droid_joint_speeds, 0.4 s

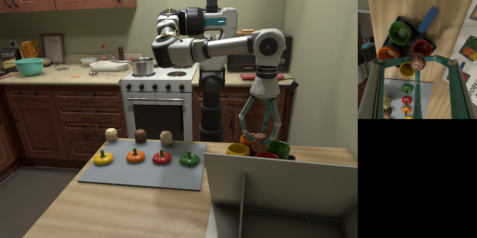R joints 78 2 -77 76 76 -99 102, 607 115 143, -2 0 -100, 86 -52 -2, 39, tips 0 -24 198, 23 14 199, -22 14 199. Torso joints 455. Base. Camera 1356 -89 544, -91 -7 -40, -5 100 -4

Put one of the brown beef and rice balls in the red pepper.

[0.00, -0.09, -0.02, -0.15, -0.04, 0.04, -0.07, 0.86, 0.000, 0.000, 0.000, 0.000, 0.000, 0.000, 0.000, 0.000, 0.000, 0.000, 0.000, 0.000, 0.000]
